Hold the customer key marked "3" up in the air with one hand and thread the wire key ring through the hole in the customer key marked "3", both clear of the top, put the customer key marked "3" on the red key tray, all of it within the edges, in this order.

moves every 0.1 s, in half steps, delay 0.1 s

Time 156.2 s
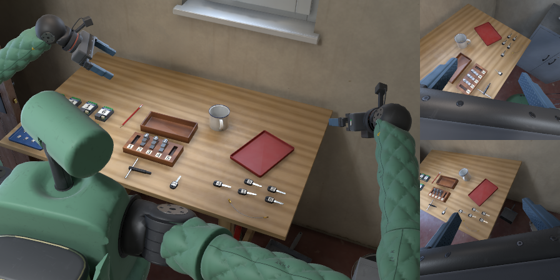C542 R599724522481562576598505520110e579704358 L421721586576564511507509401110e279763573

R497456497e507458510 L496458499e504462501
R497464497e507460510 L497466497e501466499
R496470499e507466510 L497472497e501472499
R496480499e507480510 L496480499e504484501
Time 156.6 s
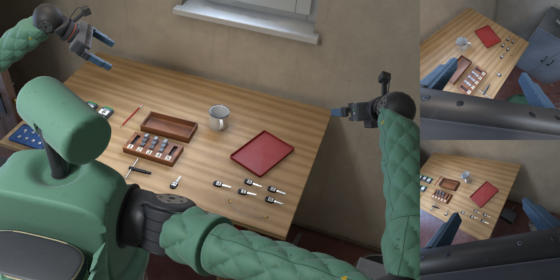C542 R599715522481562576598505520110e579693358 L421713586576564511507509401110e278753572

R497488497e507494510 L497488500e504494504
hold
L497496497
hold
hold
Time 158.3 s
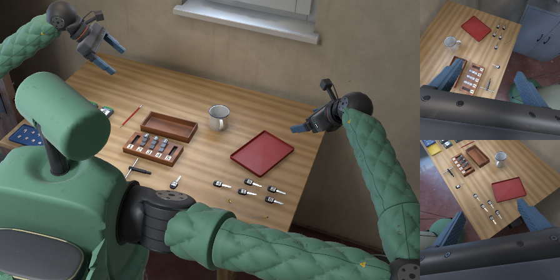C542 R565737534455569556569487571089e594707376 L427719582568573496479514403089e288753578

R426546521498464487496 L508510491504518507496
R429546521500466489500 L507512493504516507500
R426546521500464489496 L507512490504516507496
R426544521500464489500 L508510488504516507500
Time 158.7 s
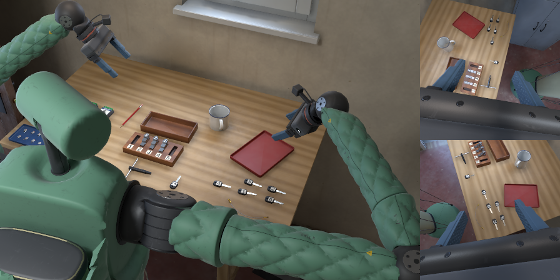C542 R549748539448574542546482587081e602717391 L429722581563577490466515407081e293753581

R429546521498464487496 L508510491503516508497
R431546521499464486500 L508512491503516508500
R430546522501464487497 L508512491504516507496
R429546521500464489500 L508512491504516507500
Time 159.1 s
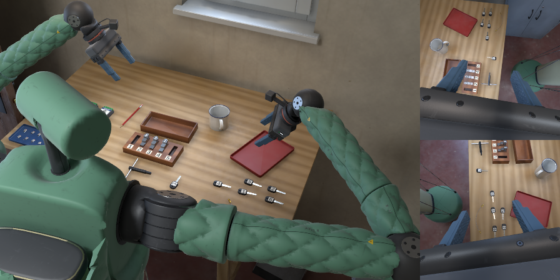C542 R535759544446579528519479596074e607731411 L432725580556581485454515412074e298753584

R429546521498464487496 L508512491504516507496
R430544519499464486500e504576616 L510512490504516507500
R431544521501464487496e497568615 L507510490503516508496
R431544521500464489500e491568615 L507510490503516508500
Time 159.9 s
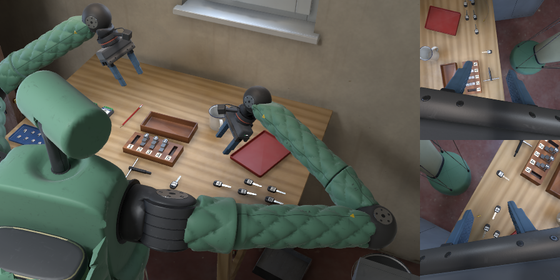C542 R505781554455589499462482590058e604760456 L437731577542588477433513427059e309752588

R433546522498464487496 L508512491504516507496
R433544522500464489500 L508510491504516507500
R433544522501464487497e456540603 L508510491503518508496e520484511
R436546522499464486500e453534601 L508510491503516508500e517476511
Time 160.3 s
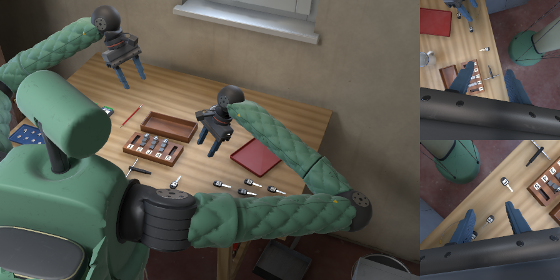C542 R491792559465593487437487576051e595770478 L440735576533591475423511437051e314750591

R436544522499466486496 L507510493504516507496e517476508
R436544522501466487500 L507512493504516507500e520482508
R433546525501464487496 L508510491504516507496e513470507
R439552525500466489500 L507510493504516507500e506460505
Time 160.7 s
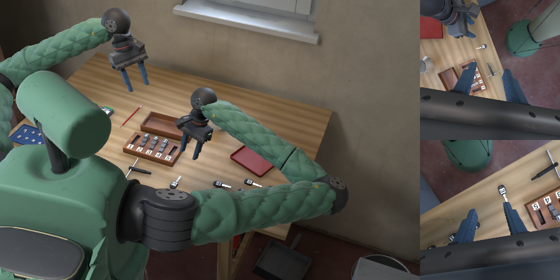C542 R477803565479596479418494556043e583776498 L442738575524593474415508447043e317743592

R440558521500468489500e452498578 L507510493504516507497e509460508
R455568510500476492500e467494556 L510510493504516507500e519478506
R473570502503486494500 L510508493504516507496e526490508
R486574495501494499500 L511512491504516507500e524482506
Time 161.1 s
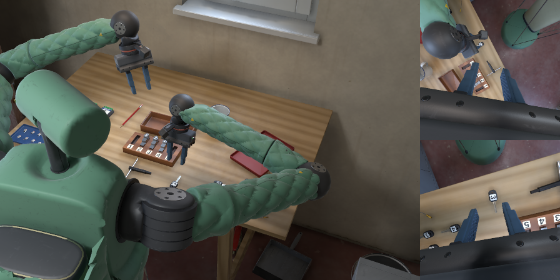C542 R467818568490597476408500540043e576777509 L444741574516595474409504459036e320736594

R494566492 L511510491504516507500e517466508
R497554492 L508506494504512507500e514474505
R497538494 L504504496502508504500e514492505
R498518496 L501502496501506501500
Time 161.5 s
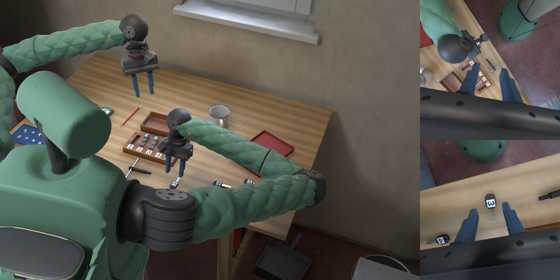C542 R467830566490597476408500540043e575783507 L446743573509597476406501467036e322730594

L499500499500502500497
R497498500 L496498499500500500497
L497496497500500500497
L499496499500500500497
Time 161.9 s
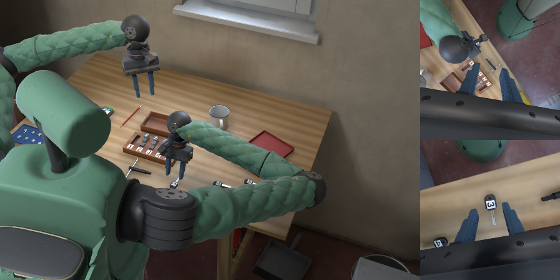C542 R466831566490597476408500540043e575783506 L446743573508597476405500468036e323730594

L499496499500500500497
hold
L498498496
hold
hold
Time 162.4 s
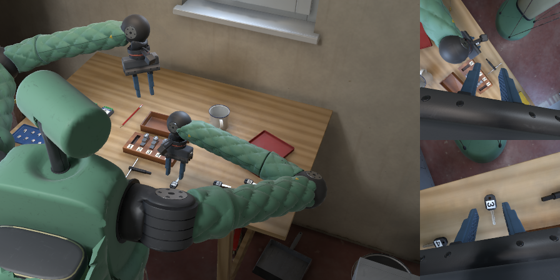C542 R466831566490597476408500540043e575783506 L446743573508597476405500468033e323730595

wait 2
R500496497
R498494496 L496494496
hold
R497496497
hold
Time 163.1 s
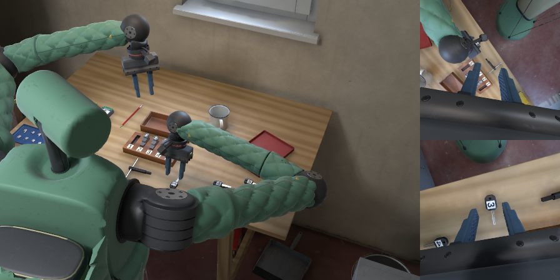C542 R466831566490597476408500540043e575783506 L446743573508597476405500468033e323730594

hold
R497518497500504500500
R497538497500508500500
R497538497500506500500
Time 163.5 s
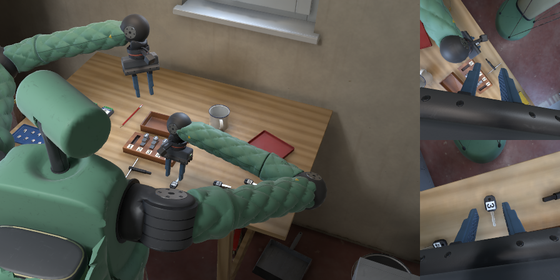C542 R466835566489597476409500542043e574785505 L446743573508597476405500468033e323730594

R498530496
R497524497
R496520496
R497510494
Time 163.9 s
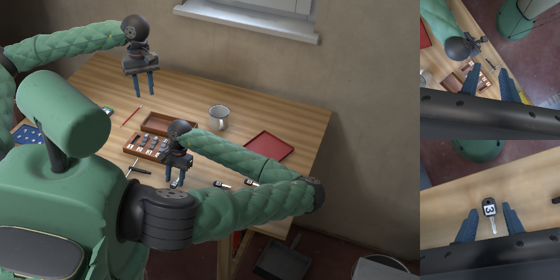C542 R466841566489597477410500543043e574788504 L446743573508597476405500468033e323730594

R498502496
R499498499
R499498499500502500460
R499498499500502500460
R499498499501500499460
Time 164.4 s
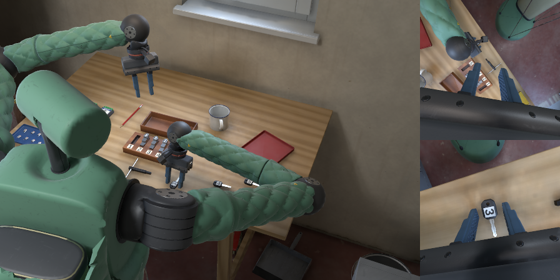C542 R466842565488597477410500544041e574788504 L446743573508597476405500468033e323730594

R499498499501500499469
R499498499500500500500
hold
hold
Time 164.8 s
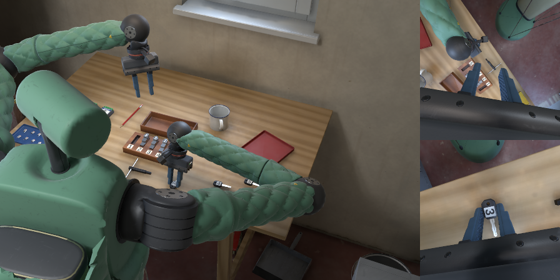C542 R466842565489597477410500544024e574788504 L446743573508597476405500468033e323730594

hold
R499480499
R500460500 L501500496
R503442503 L514512491
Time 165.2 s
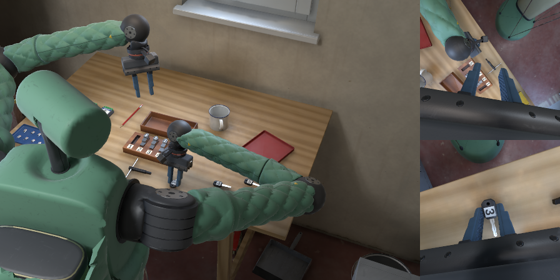C542 R466838566489597477410500544024e574787504 L446743573508597476405500468033e323730595

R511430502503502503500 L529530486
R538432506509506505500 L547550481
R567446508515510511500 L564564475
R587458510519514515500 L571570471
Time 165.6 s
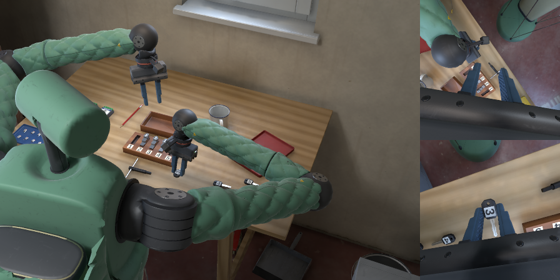C542 R474825567484597484412493548024e582780498 L456754569508597475405500468033e332735596

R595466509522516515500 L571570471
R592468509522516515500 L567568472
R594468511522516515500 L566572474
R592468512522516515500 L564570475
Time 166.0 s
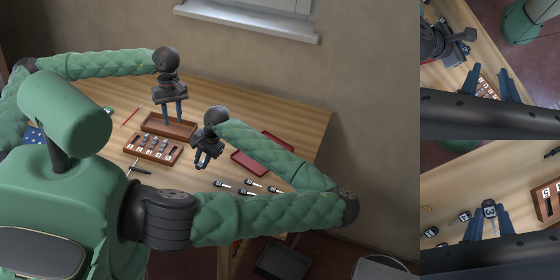C542 R495818570471596502420475555024e595773476 L472770564508597475405500469033e346744598

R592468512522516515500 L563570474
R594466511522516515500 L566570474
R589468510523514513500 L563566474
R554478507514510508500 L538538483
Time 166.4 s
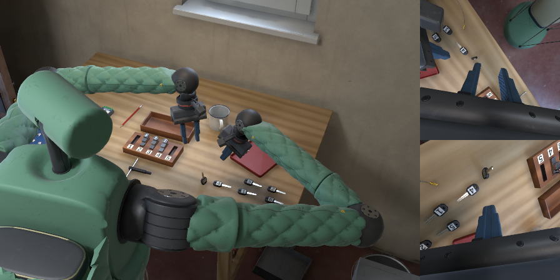C542 R516812573462590521431457558000e603765454 L487786559508597475405500468033e361753597

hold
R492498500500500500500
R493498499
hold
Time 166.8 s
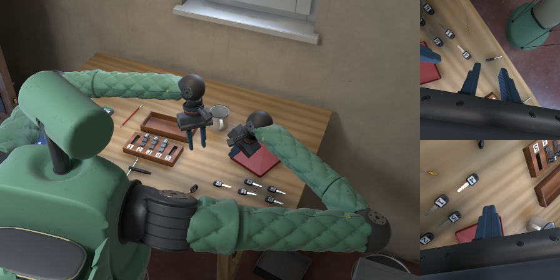C542 R518811574461589523432455558000e603764452 L488787558508597475405500469033e362753597

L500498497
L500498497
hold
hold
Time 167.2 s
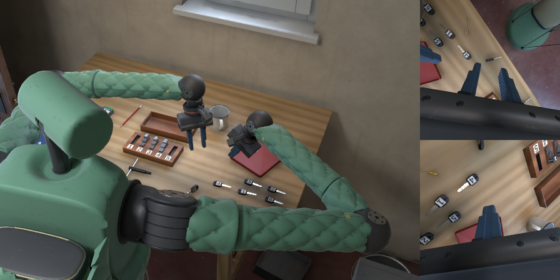C542 R518811574461589523432455558000e603764452 L489787558508597476405500468033e362753597

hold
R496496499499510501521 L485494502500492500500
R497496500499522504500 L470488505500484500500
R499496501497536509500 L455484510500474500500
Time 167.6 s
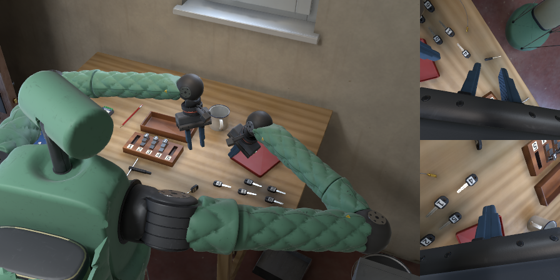C542 R518811574461589525438455564006e604764451 L486786559510597476407500463033e358753597

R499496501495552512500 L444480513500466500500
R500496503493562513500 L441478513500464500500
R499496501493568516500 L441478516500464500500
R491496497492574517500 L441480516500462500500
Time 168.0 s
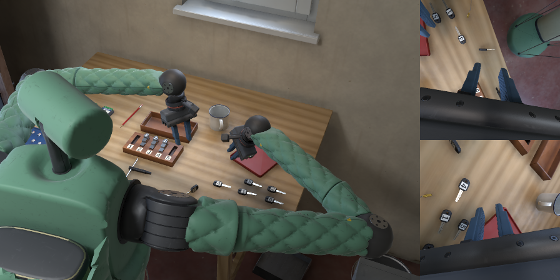C542 R518811575467587538477454586021e604764447 L473782562516597480420500439033e343752596

R476494491492572517500 L441480516500462500500
R458496483493572516500 L441480516500464500500
R447496475493570516500 L441480516500466500500
R435498470493572516500 L441480516500464500500
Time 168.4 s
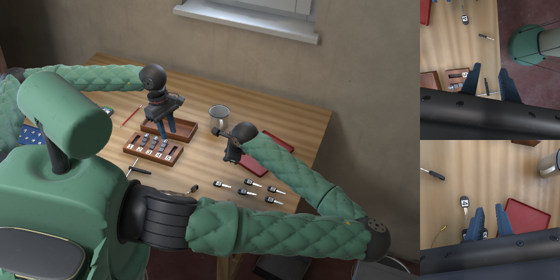C542 R511811571479586547531460586021e603769449 L461779566521597485440500420033e327750594

R432500467493572516500e473558549 L443480515500464500500
R431504466492574517500e468564558 L451482514499470501500
R435506467492574517500 L464486510500478500500
R442510471492574517500 L480492504500488500500
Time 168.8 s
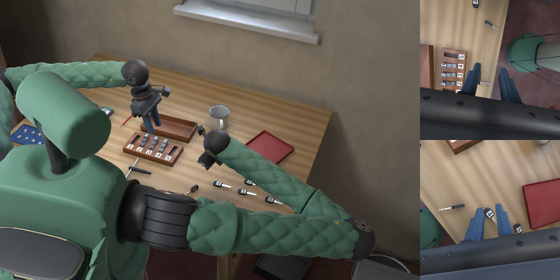C542 R497811564495587550576471558021e596782459 L451775569524597490460500408033e316747591

R449512472491574516500
R454514473491572516500
R457518473491572516500e441574560
R460522476491574516500e457538567
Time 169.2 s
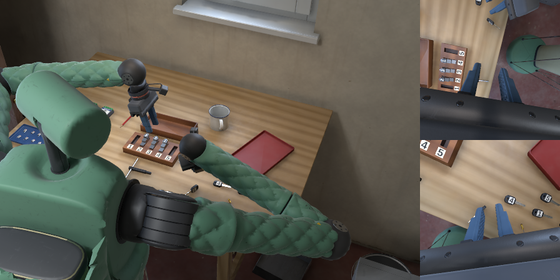C542 R487815558510590542598485509021e584799471 L450775569524597490462500408033e315747591

R465524479492574514500e480490571
R471526481493574516500e493464570
R474528484492574517500e498458564
R480530487491566516500e498466550
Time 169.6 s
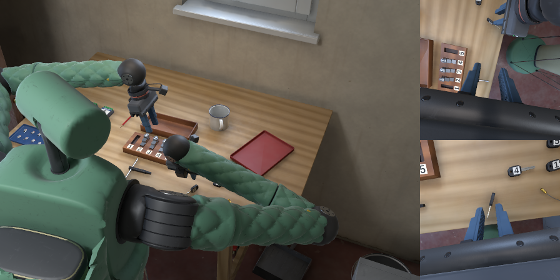C542 R481822555518594529590496456021e581795485 L450775569524597490461500408033e315747591

R484532488493558513500e497472535
R490532490495540509500e502480521
R494528495496526507500e500494508
R497520497499514504500
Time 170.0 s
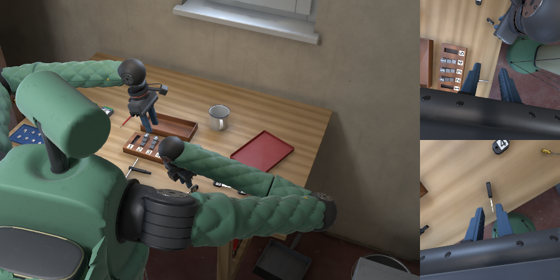C542 R479829553519596519571500429021e581790490 L450775569524597490461500408033e315747591

R499512499
hold
R499500499
hold
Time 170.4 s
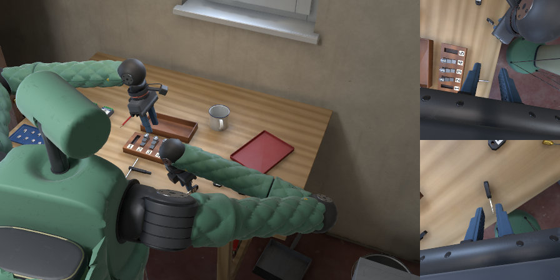C542 R479831553519597518569500428021e581791489 L450775569524597490461500408033e315747591

hold
R501516499500498500500
R503534497
R503534497
R501524499
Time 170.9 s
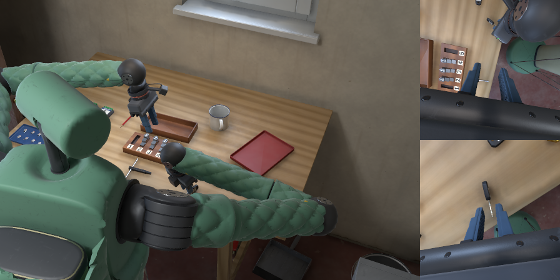C542 R479837553518597518570500429021e581793487 L450775569524597490461500408033e315747591

R500520500
R500518500
hold
R499500499
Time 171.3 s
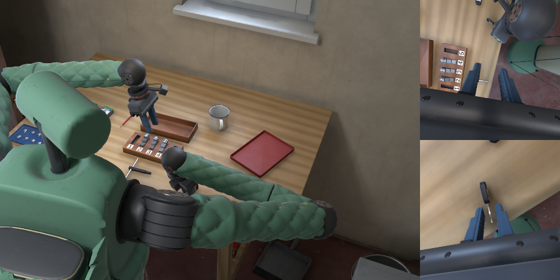C542 R480841553518597518570500429021e581794486 L450775569524597490461500408033e315747591

R499498499500500500479
hold
hold
hold
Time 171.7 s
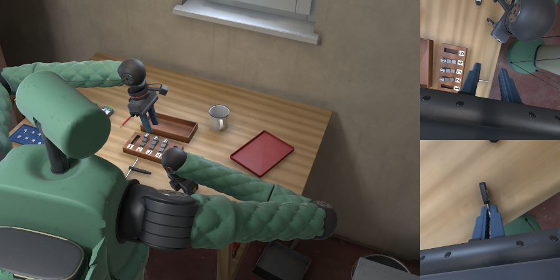C542 R480841553518597518570500429001e581794486 L450775569524597490461500408033e315747591

hold
hold
R497480497
R497460497
R499442499500498500500
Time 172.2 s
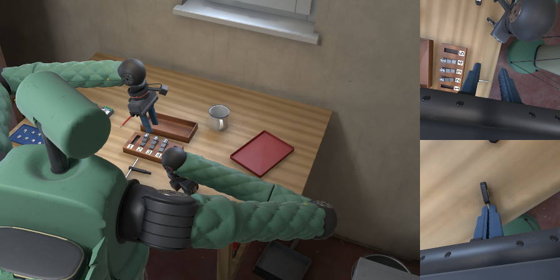C542 R480838553518597518570500429001e581793487 L450775569524597490461500408033e315747591

R504432498501494501500e510468512
R521438506507484504500e532452486
R540452513512474505500 L500498497
R551468515513470507500 L517506488
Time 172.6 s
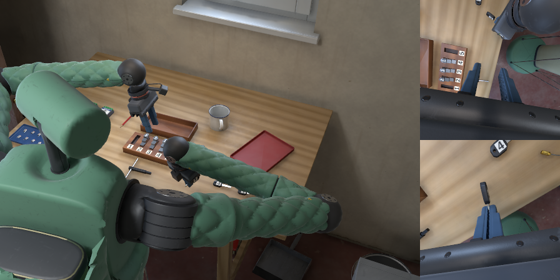C542 R483826554515596523576504435001e588784483 L450775570524597490461500408033e316747591

R556476516514468508500 L536516479
R556482516516468509500 L557526468
R556482519516468509500 L572536461
R554480518514468508500 L578540458e590524512
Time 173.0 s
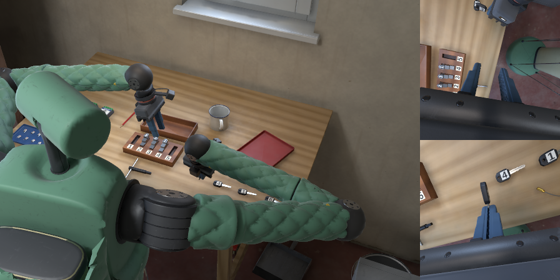C542 R496821559502594535589515456001e598773465 L460780565524597490461500408033e329751594

R552480518514468508500 L576540456e587524510
R552480518516468509500 L576538456
R550480517516468509500 L575538458
R551478515516468509500 L578538458
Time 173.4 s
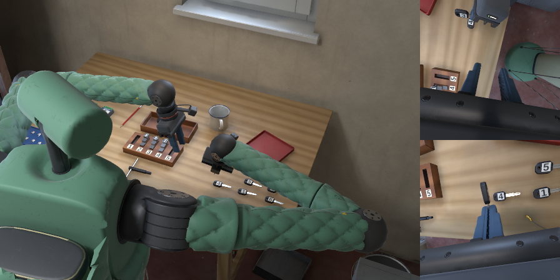C542 R508818563486589544595524481001e604762448 L478789556523597490461500408033e348756596

R551478515514468508500 L579538456
R551480515514468508500 L578538458
R551480515514468508500 L576538459
R553480514514468508500 L576540456
